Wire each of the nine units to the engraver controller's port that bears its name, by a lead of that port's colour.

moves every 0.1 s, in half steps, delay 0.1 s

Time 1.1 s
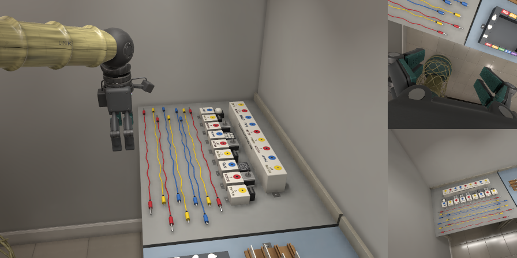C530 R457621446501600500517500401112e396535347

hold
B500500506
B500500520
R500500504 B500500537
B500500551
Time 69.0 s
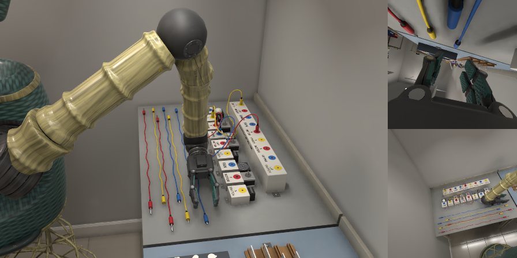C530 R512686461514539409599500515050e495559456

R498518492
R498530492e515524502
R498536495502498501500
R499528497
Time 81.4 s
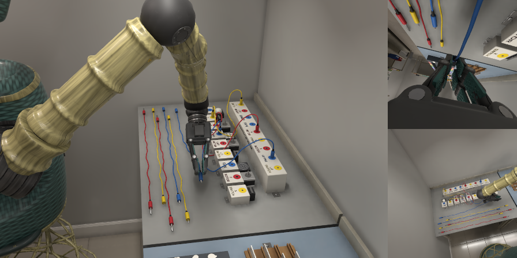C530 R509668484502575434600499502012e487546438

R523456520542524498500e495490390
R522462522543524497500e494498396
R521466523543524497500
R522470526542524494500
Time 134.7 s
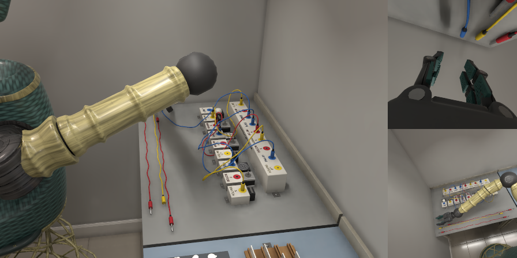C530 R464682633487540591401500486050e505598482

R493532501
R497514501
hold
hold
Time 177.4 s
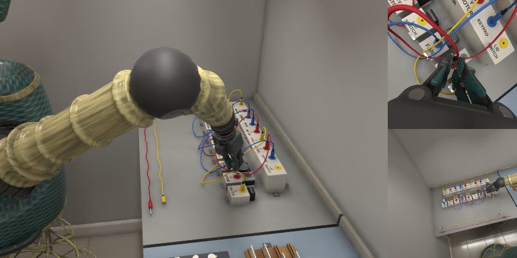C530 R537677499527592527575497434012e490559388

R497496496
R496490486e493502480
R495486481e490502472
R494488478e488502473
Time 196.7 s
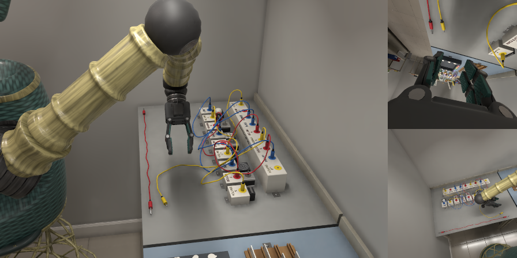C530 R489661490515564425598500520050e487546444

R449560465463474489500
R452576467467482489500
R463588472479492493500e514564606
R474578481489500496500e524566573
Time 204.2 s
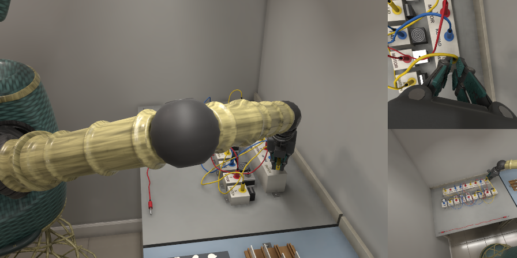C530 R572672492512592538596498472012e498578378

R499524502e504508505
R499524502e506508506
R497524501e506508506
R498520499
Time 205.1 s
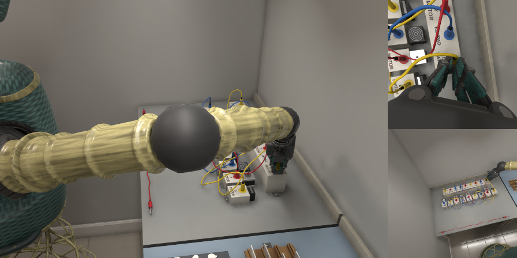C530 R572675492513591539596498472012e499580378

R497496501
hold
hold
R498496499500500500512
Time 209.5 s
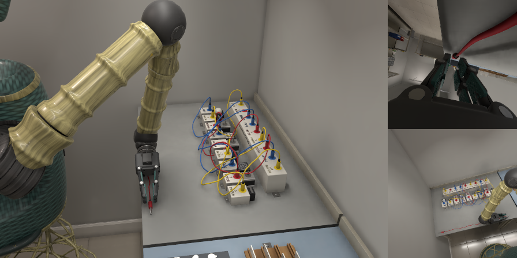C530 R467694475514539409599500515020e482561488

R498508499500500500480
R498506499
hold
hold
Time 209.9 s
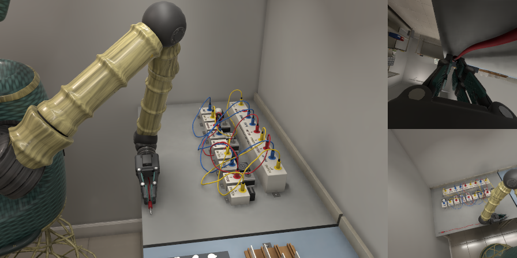C530 R467695475514538409599500515012e482562489

R500502500
R502490501
R504472505504500500500
R510444510511500501500e488444443
R517424519519502504500e486424410
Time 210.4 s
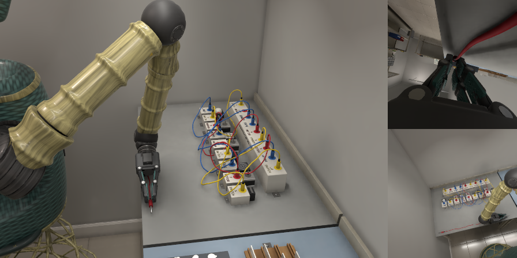C530 R468689476514542410599500515012e481555482

R528420527532506504500e485416375
R538426535543508505500e490426353
R542436539546514503500e497446349
R545444543546520503500e502468361
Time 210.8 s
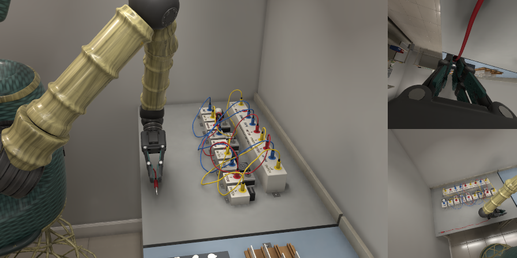C530 R474674482508564423599500511012e479539452

R546452549545522502500e504484378
R548456554544524499500e504494395
R548462558543526497500e506502412
R550466562544526495500e506506423
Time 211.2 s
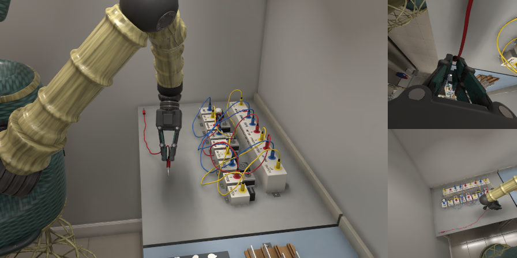C530 R486662495496588452600500491012e480537429

R553474566543524492500e508510436
R555478570544524490500
R556484572543526489500
R555490574542526487500
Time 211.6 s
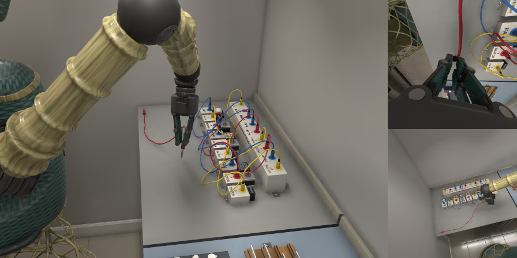C530 R496658508495598480597500474012e481540418

R555496574541526484500e506510481
R555502574542526482500e504506489
R552510575541524479500e499498506
R551516577539526478500e492488530
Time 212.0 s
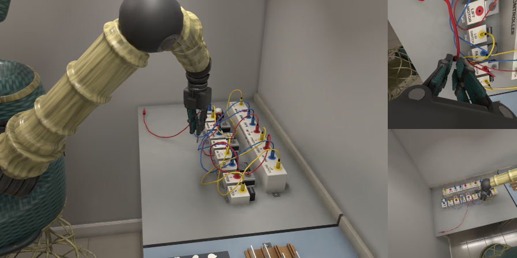C530 R510657526507599514589500454012e482541416

R556526581535530478500e484478569
R561536584528530479500e477474606
R557550575517524486500e489492618
R549558559506518494500e506512604
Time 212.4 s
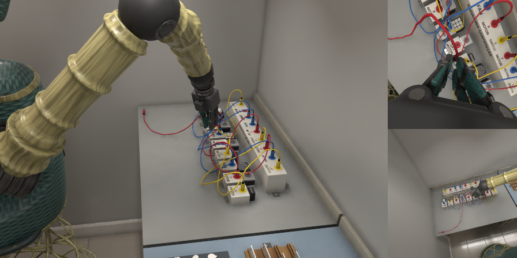C530 R522664543524592530578501437012e480538435

R535552536
R517540514
R503522502501500498500
hold
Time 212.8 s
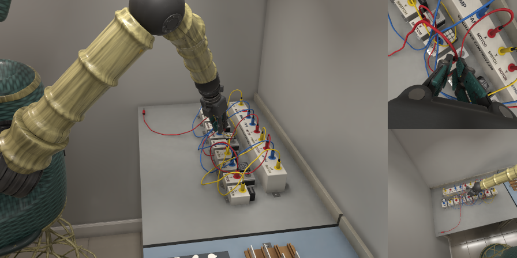C530 R528672548526592530575501434012e482541445

hold
hold
hold
hold
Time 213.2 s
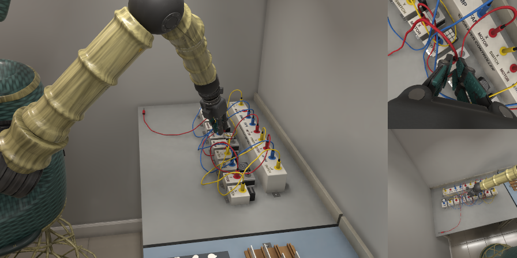C530 R527672548526592530575500434012e482541445

hold
R501512498
R500524496502500501500
R499526497
R499522497
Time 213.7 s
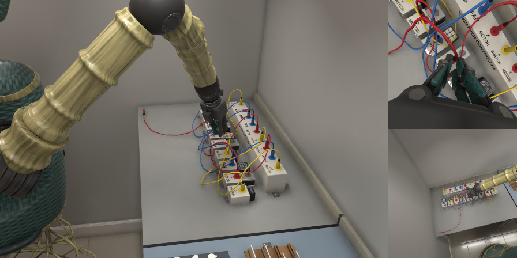C530 R527676547525592531575501434012e483542447

R498518499
R499518502
R500522500e508510511
R500524500e508512511
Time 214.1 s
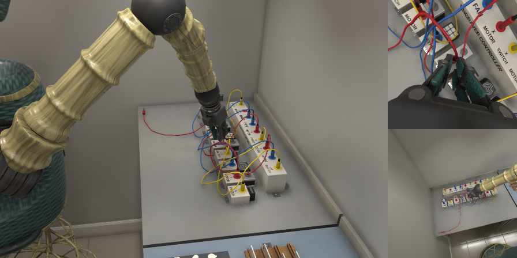C530 R527680547525592530575501434012e483543450

R498526499e504510518
R498530499e503510523
R498530499e503510523
R500534500e507514520
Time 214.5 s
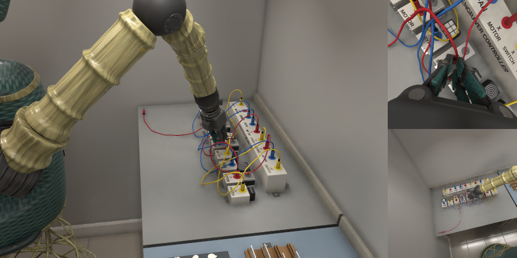C530 R527684547526591532575501434012e483544454

R498526499e509514512
R498518499e510512503
Re512514500
R498514499
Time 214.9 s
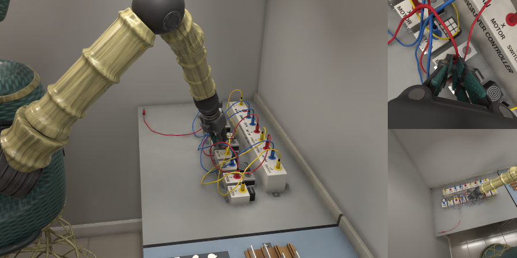C530 R527686547527591532575501434012e482544455

R498506499495500504500
R498496499
R498496499
R498496499
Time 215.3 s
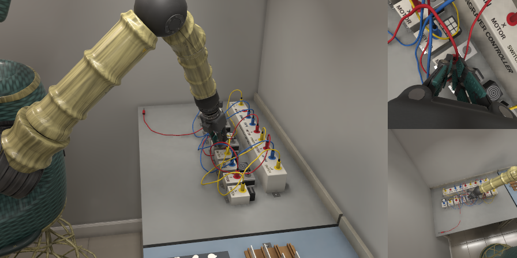C530 R528686547525592530575501434012e484545453

hold
hold
R498496499500500500512
hold
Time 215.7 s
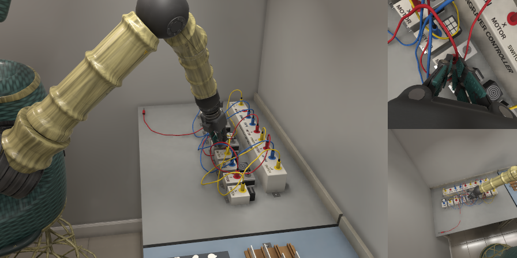C530 R527686547525592530575501434012e484545453

hold
hold
R499492502
R499476502
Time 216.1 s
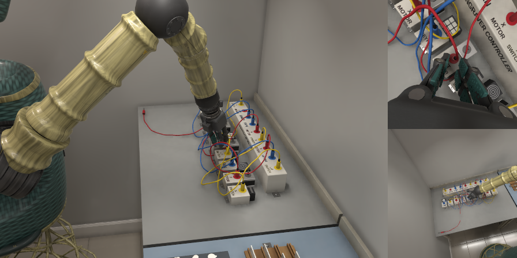C530 R527685547525592530575501434024e484545452

R494450506
R484422512500502500500
R473414524495512504500
R462426536489530512500e470474517
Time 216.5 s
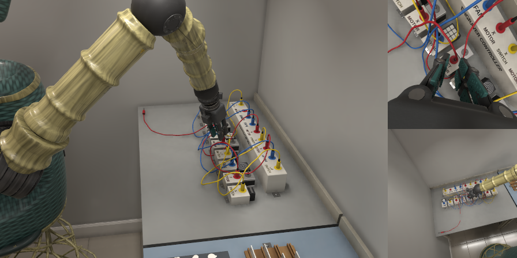C530 R525672549525592530574501432024e480539447

R458446543486542517500e473484544
R461462542484544521500
R464472540486544522500
R465476538487546523500
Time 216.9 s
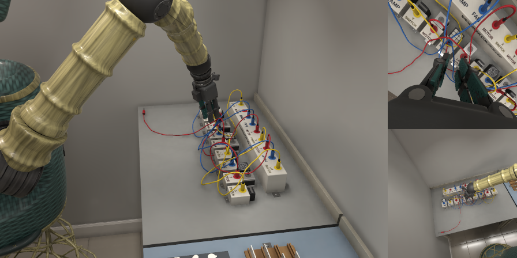C530 R515660558518598511546501411024e475537457

R462478540490546526500
R461480542492544527500e508520539
R462484543494544527500
R461486545496544528500
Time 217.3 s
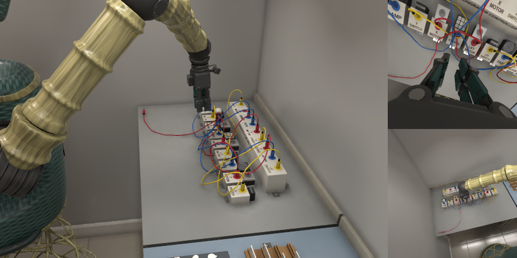C530 R507656567500600501513501401024e474540467

R458488547501544528500
R457488549503544527500
R456492546503544527500e516520513
R456494546505544528500
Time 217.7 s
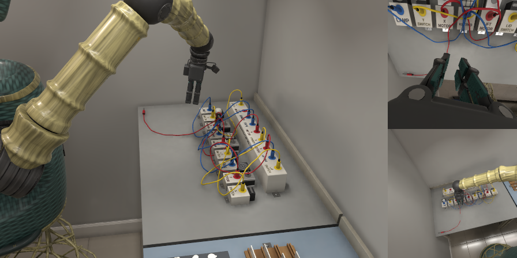C530 R497653578480598505480500402024e476544472

R454498550510544526500
R451500551511544525500
R450502548514546524500
R450504548517546523500
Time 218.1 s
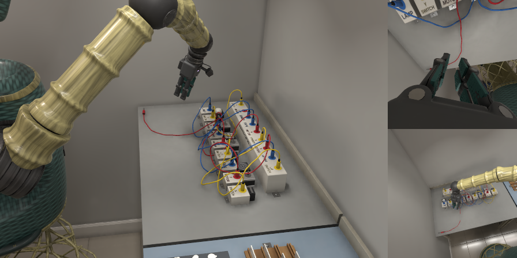C530 R486653589466592521448500415024e478546473

R449506547518544521500e517510482
R449508547521544521500
R447512546522546519526
R445516545523546517500
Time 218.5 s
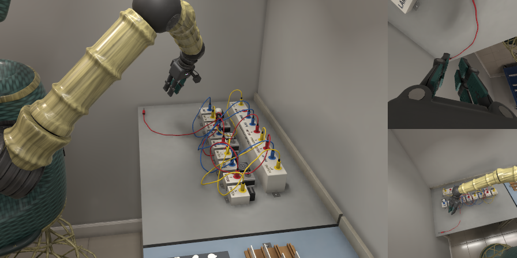C530 R475655599463581545422500437027e480548471

R445518545524544514500
R448522544527544513500
R444526542530544512500
R442534543532542509500
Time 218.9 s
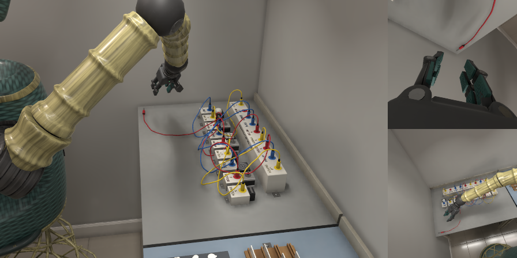C530 R465659608472569567408500462050e485553470

R439544544533534507500e570602514
R437554543536524506500e574628527
R440562542534516505500e561636543
R445574538528508504500e549638548
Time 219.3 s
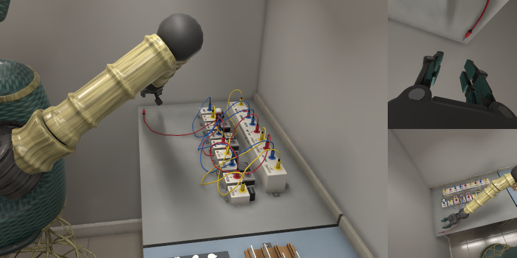C530 R450671619487547587401500485050e498576477

R454582529520502502500
R475566516
R491542504
R496518500
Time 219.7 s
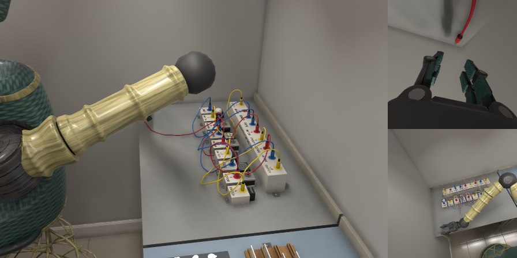C530 R444684623487540591401500486050e503596484

hold
R500502500
hold
hold
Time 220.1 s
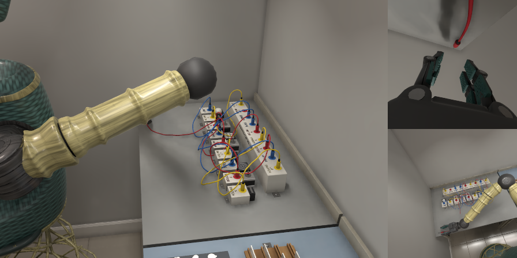C530 R444685623487539591401500486050e503597484

R500500500500500500470
R501508507500502500500
R499518513500504500500
R498530512501504498500
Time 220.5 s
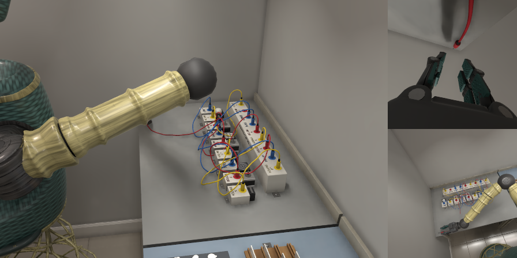C530 R444687624488539591401500487020e503599486

R500538509501504498500
R501532503
R500520500
R499512502e500508504
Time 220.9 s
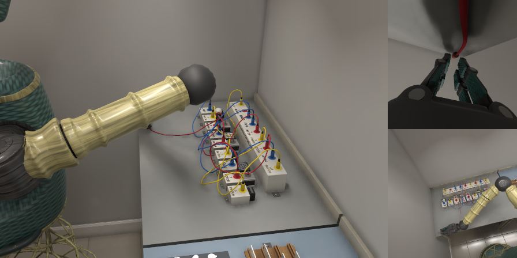C530 R444694625490539592401501489020e504605488

R499510502500500500480e500506504
Re498500503
hold
hold
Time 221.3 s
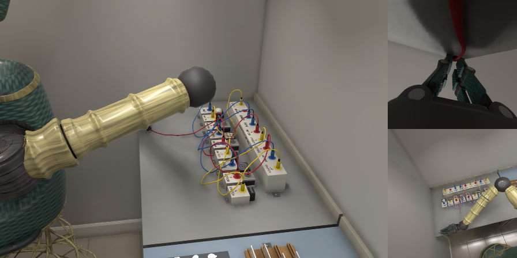C530 R444694626490539592401501489012e503606489

hold
R503492499
R504478500499494502500
R507462499499478502500
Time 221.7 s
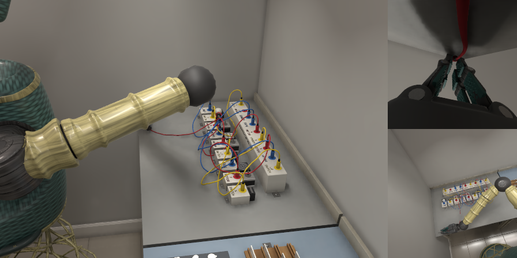C530 R444692626488539591401500487012e504604487

R513456498500462500500
R521454496500452500500
R528454495500448500500
R533456493500448500500
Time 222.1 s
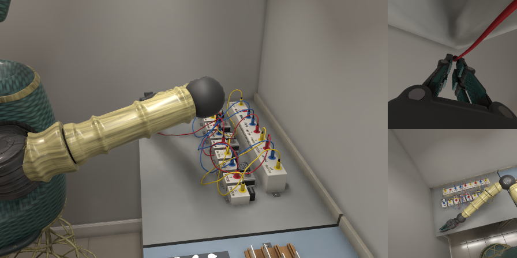C530 R449681625456540581412500452012e511613475

R536454493498450499500
R546448491491454495500e507526488
R553440491486462488500e494476510
R563436489478478478500e483416514
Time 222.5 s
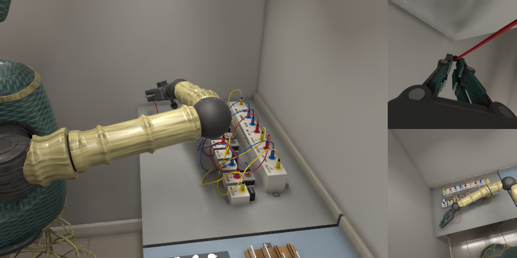C530 R458671623438546563429500429012e513619471

R569436488471490470500e469370524
R573438488467496465500e455354528
R580442487464498462500e445362533
R586450486464498462500
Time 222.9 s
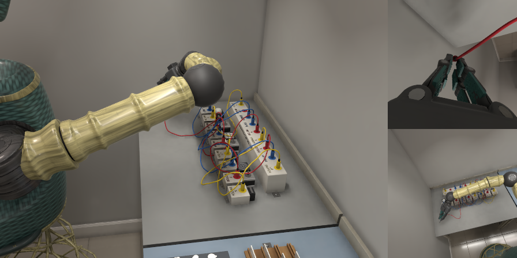C530 R476657620452576544433500426012e505592476

R592454483464498462500
R598460481465498460500
R600466480465498460500e437434552
R600472480465500460500e441454557
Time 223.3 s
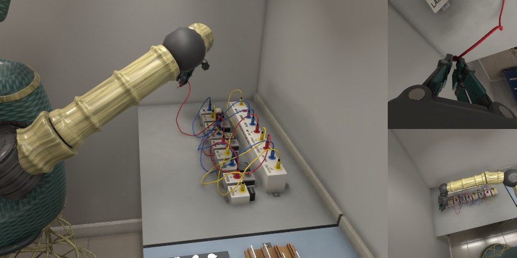C530 R497649616475594522434500425012e492574486

R603480479463500459500e443470562
R604488478463498459500e452490562
R603494479465498460500e459506562
R601504478466498458500e460514564
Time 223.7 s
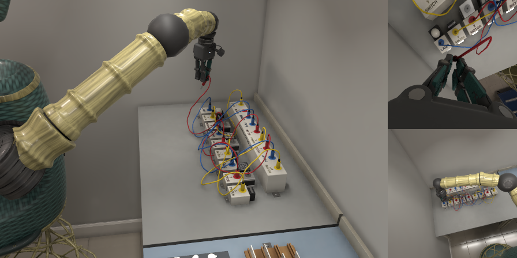C530 R519647612503600497435500424012e482572499

R601510478466498458500e459522566
R604520478469498462500e469536563
R608530478473496467500e484550553
R604542478482496479500
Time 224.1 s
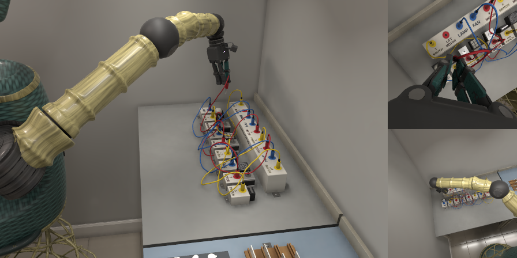C530 R539651608526594478436500423012e477580511

R588552482
R559548489
R530538496
R512520500
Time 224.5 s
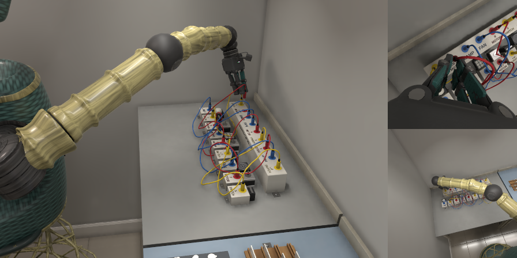C530 R553661605529592475436500423012e480591514

R503506499499500497500
R501500498
R500500500
hold
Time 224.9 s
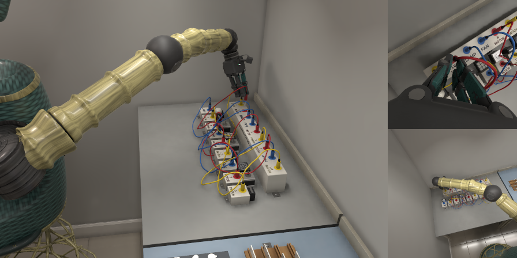C530 R553662605530592475436500423012e479591515

hold
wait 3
R500510500496500503500
R498522499493500505500
R498528499
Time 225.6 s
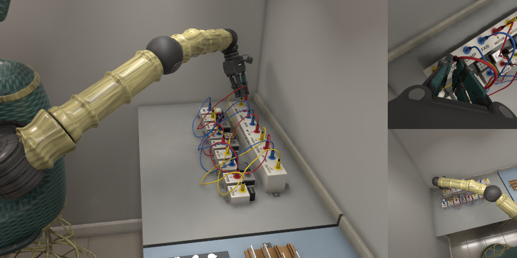C530 R553664605529592473436497423012e479595517

R500522500
R500516500
R498518499
R500524500
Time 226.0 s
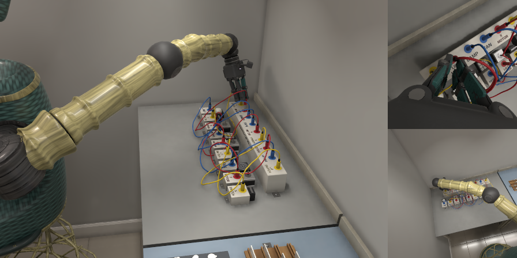C530 R553669605528592472436496423012e479597517

R500526500
R500526500
R498530499e511516497
R500532500
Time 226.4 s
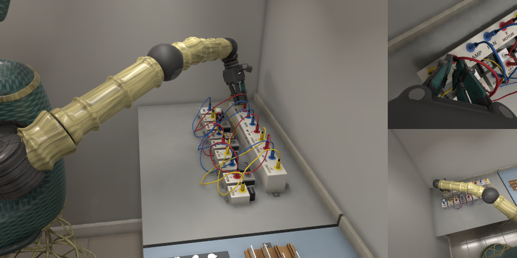C530 R553672605529591472436497423012e480599518

R500534500
R500524500
hold
hold
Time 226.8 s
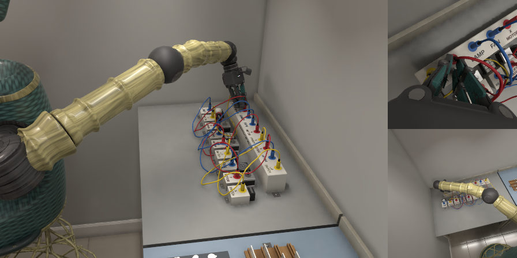C530 R553675605530591471436497423012e480600518

R500518500
R500508500
R500500500
R500498500
hold
